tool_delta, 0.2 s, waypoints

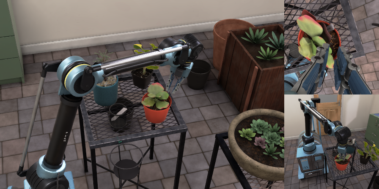R 175 1201 1428, -23 97 7, 91 25 -33, 18. Camera 2165, 2 66 75, 100 -3 0

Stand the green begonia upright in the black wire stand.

R503483475499506520500
